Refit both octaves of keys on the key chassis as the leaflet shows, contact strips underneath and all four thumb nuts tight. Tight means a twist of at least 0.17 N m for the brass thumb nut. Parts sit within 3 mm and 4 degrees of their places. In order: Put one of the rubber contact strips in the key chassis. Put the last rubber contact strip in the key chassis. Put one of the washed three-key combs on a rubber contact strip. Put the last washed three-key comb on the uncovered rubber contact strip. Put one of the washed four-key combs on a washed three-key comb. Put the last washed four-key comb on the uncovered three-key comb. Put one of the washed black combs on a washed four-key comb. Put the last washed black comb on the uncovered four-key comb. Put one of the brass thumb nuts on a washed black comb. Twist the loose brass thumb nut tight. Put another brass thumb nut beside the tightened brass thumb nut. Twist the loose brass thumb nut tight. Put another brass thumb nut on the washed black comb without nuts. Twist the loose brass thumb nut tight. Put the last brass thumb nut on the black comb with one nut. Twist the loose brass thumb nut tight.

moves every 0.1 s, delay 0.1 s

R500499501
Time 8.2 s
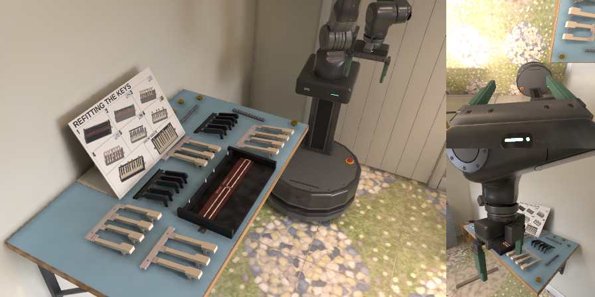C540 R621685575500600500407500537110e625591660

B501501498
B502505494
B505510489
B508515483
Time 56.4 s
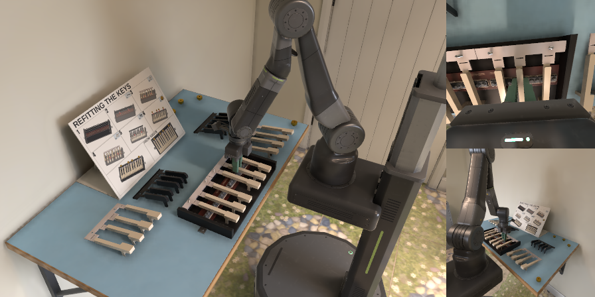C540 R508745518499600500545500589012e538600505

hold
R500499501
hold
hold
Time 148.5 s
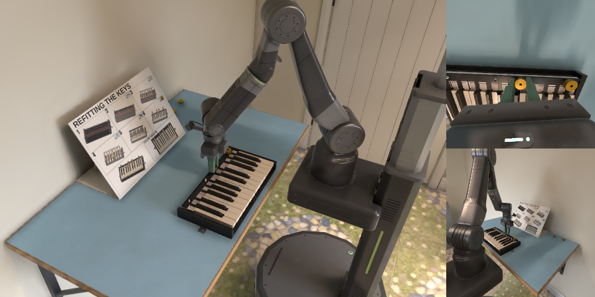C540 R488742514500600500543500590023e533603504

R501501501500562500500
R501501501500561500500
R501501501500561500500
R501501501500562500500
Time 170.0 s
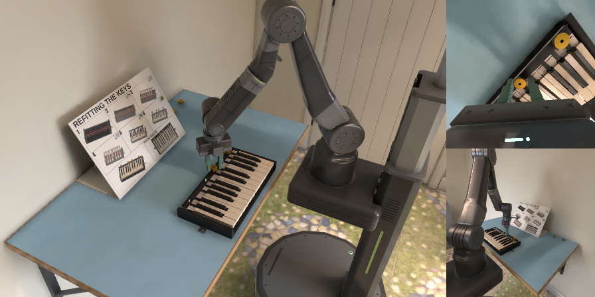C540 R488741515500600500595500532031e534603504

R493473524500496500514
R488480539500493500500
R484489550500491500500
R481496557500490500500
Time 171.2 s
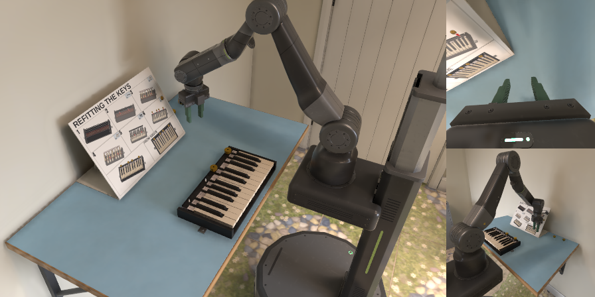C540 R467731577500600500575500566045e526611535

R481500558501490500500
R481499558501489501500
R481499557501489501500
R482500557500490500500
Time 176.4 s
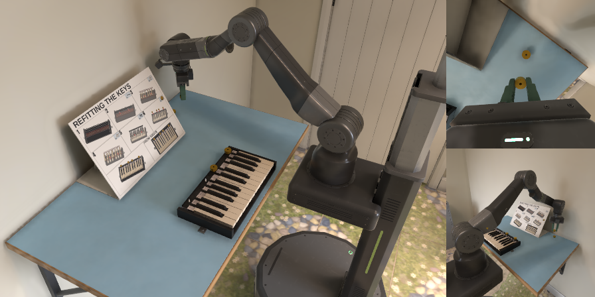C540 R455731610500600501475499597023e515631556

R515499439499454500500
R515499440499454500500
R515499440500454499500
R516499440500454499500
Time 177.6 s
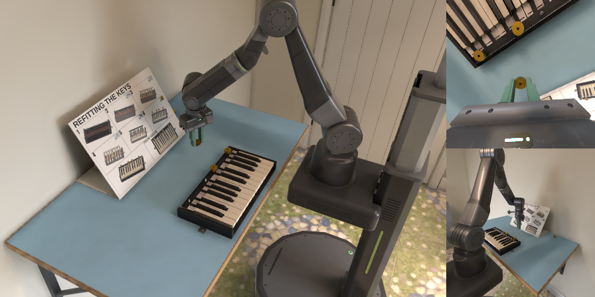C540 R473731533500600500426500433023e532604515

R515500441499455500500
R514502445499457500500
R513505451499462500500
R509509466499474500500
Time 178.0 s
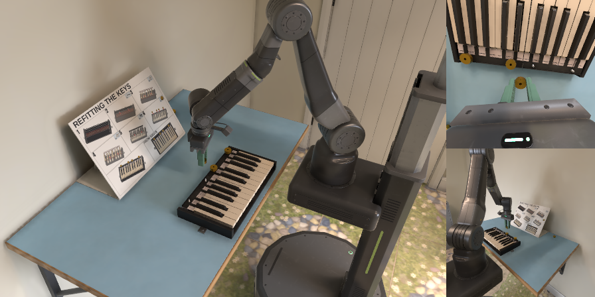C540 R480732509500600500482500402023e537601503

R505511482499486500500
R502508494499494500500
hold
hold
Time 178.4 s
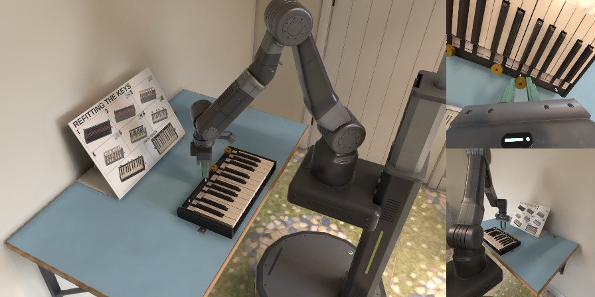C540 R481736501500600499502499400023e536602498

R501499501500501500500
hold
R501499500
hold
hold
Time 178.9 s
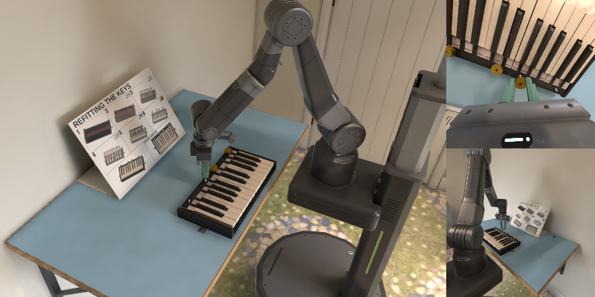C540 R481736501500600499501499400023e536602498

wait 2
R501499501
R501499502
hold
R501500501
hold
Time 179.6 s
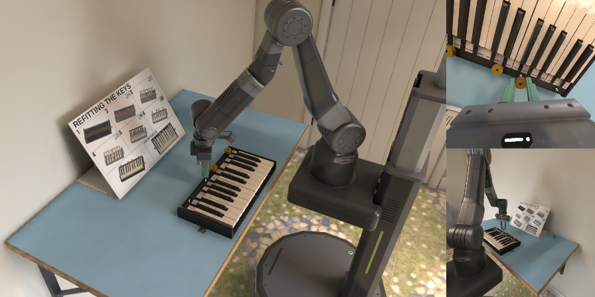C540 R481736502500600499501499400023e536602498

hold
R501503500
R500508500501500500500
R500510500
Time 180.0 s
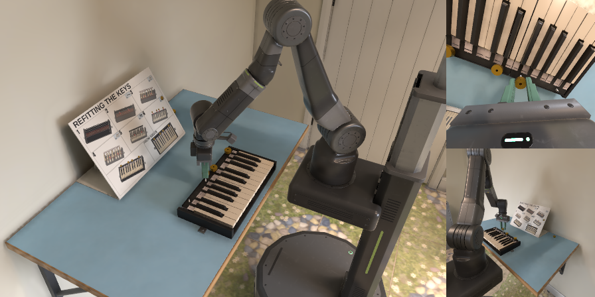C540 R481737501500600499501499400023e535603498

R501509500
R502508501
R501506501
R500503501
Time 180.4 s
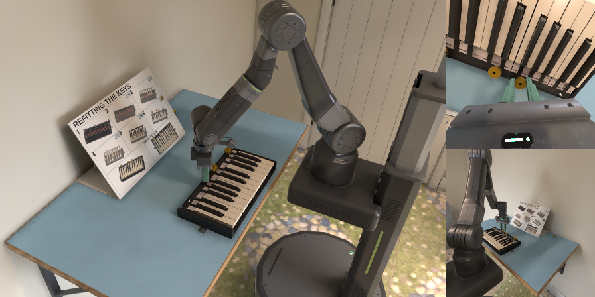C540 R481741501500600500501500400023e532605497

hold
hold
R501500501500525501500
R501500501500550501500
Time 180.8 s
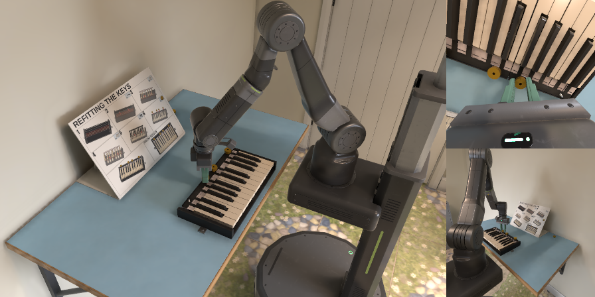C540 R481742501500600500497500400023e531605497

R501500501500560500500
R501500501500560500500
R501500501500560500500
R501500501500561500500
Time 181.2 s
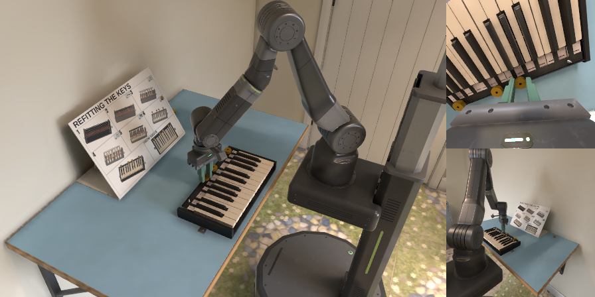C540 R481742502500600500422500438023e531605497

R502500501500561500500
R502500501500561500500
R502500501500561500500
R502500501501561500500
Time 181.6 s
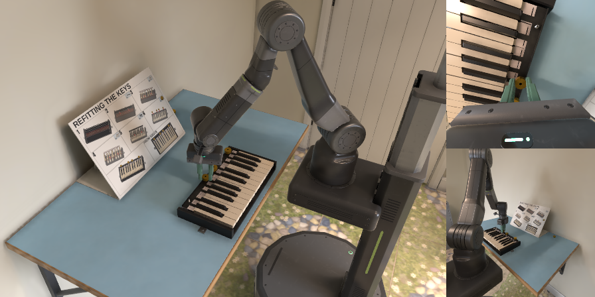C540 R481742502500600500403500523023e531605497

R502500501501561500500
R502499500500561500500
R502499500500561500500
R502499500500560500500
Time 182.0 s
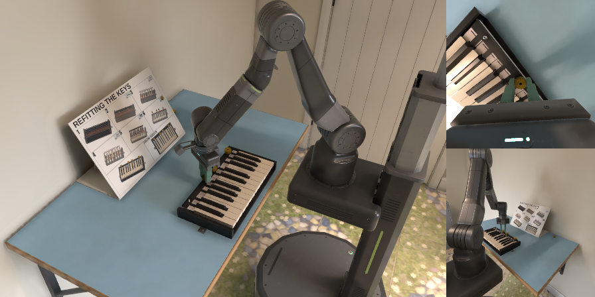C540 R482742501500600500457500590023e531605497

R502499500500560500500
R502499500500561500500
R502499500500561500500
R501499500500561500500
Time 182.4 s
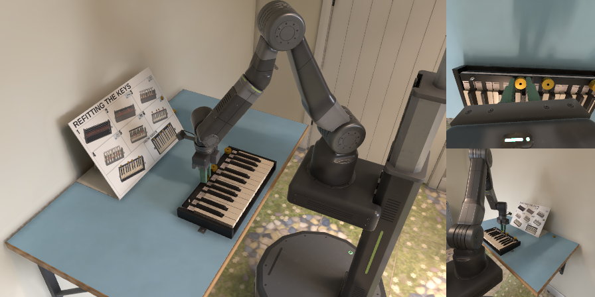C540 R482742501500600500544500590023e532605497

R501499500500561500500
R501499500500561500500
R501499500500561500500
R501499500500561500500
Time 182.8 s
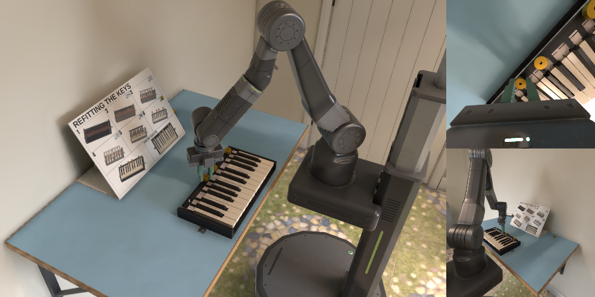C540 R481742501500600500598500522023e531605497

R501499500500561500500
R500499500500561500500
R500499500500560500500
R500499500500556500515
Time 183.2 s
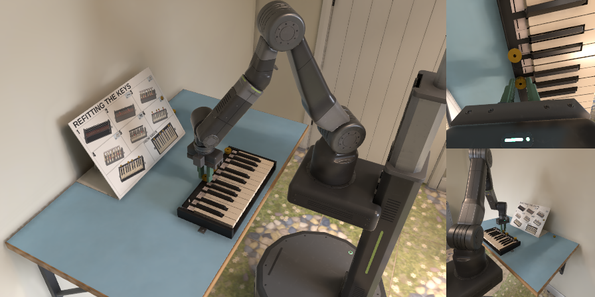C540 R481742501500600500578500437023e531605497

R501499500500536500509
R501499500500514500500
hold
hold
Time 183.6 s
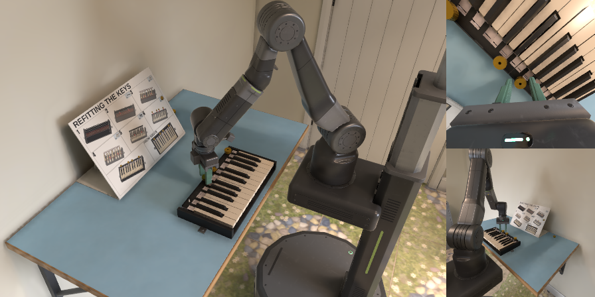C540 R481742501500600500544500410031e531605497

hold
R501500501500496500500
R501500501500477500500
R501499501500456500500
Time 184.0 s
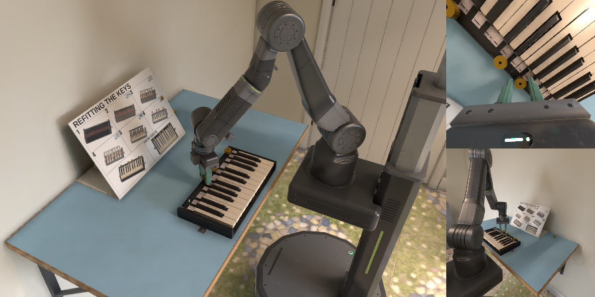C540 R481742501500600500550500413032e531605497

R501499500500446500500
R501499500500444500500
R501499500499444500500
R501499501499444500500
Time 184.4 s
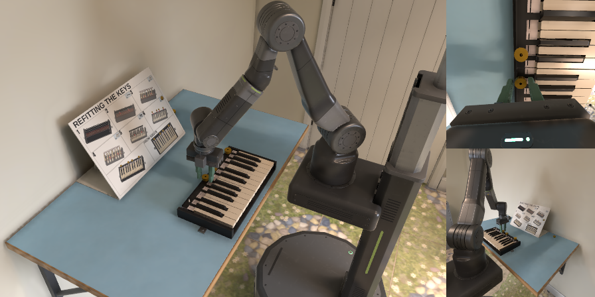C540 R481742501500600500597500474032e531605497

R501499501500444500500
R501500501500444500500
R501500500500443500500
R501499500500443500500
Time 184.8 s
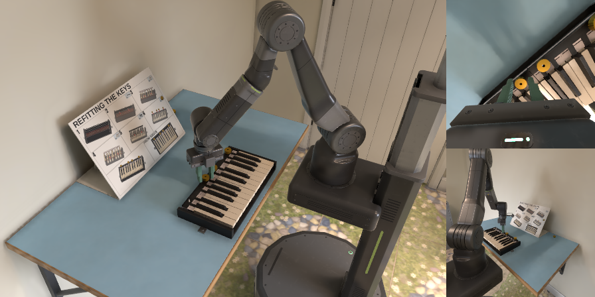C540 R481742501500600500585500553032e531605497

R501499500500444500500
R501499501500444500500
R501500501500444500500
R502499501500444500500
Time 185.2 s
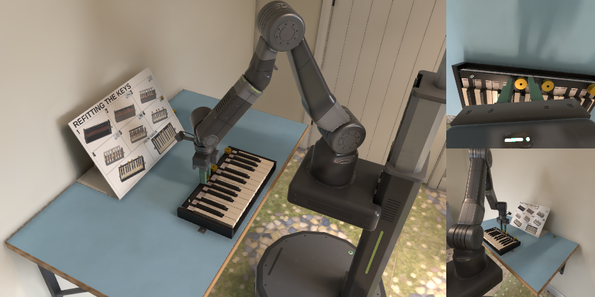C540 R481742501500600500517500599032e531605497

R502499500500444500500
R501499500500444500500
R501500501500444500500
R501500501500444500500
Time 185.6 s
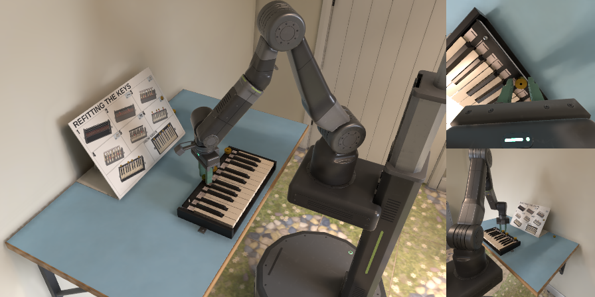C540 R482742501500600500439500579032e531605497

R501499501500444500500
R501499500500444500500
R501499500500444500500
R501500501500443500500
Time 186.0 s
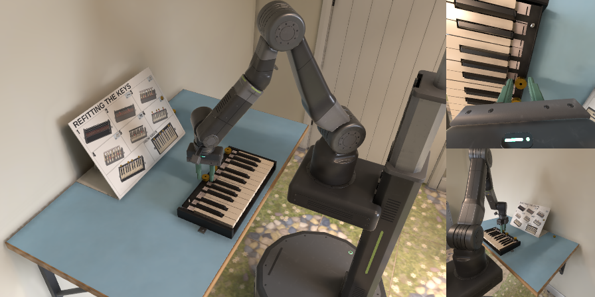C540 R482742501500600500400500509032e531605497

R501499501500443500500
R501499501500444500500
R501499500500444500500
R502500500500448500469
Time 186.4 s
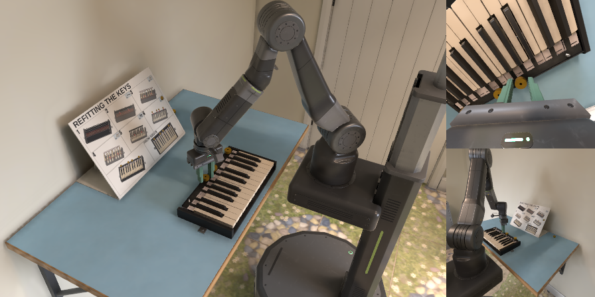C540 R482742502500600500426500432032e531605497

R502500500500467500500
R501499501
R501499501500498500500
hold
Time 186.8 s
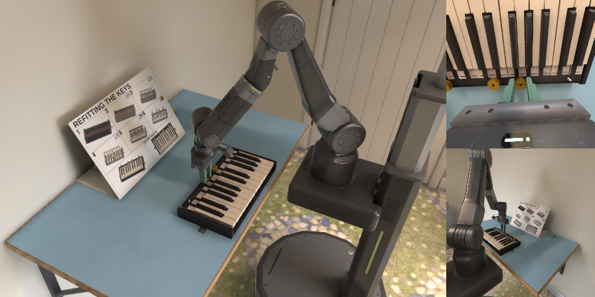C540 R482742501500600500459500409024e531605497

hold
R501499501500525500500
R501499501500550500500
R501499501500560500500
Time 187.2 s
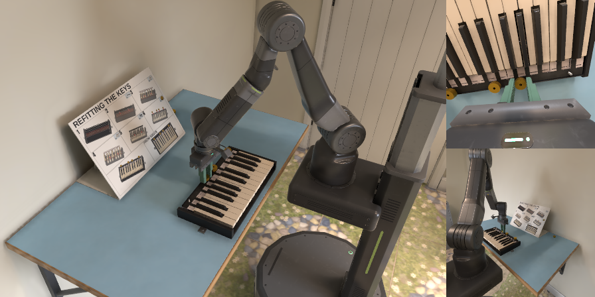C540 R482742501500600500438500421023e531605497

R501499501500561500500
R501499502500562500500
R501499502500562500500
R502499502501562500500
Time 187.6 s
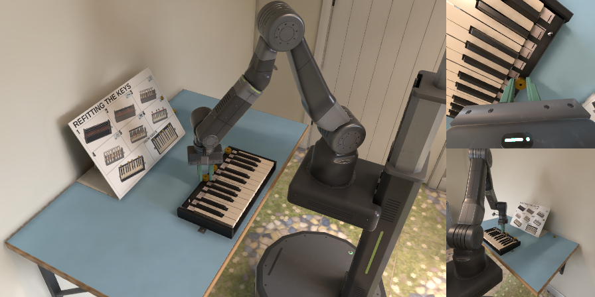C540 R481742501500600500400500499023e531605497

R502499502501561500500
R502499501500561500500
R502499501500562500500
R502499501500562500500
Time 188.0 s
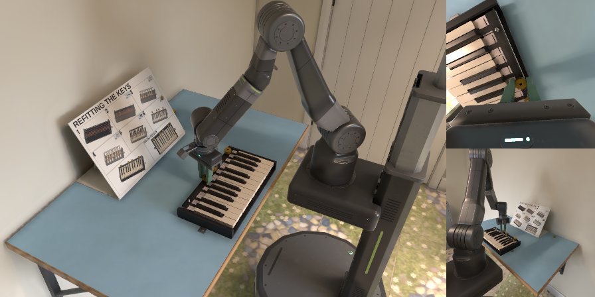C540 R481742501500600500437500578023e531605497

R502499501500561500500
R502499501500561500500
R502499501500561500500
R502499501500561500500
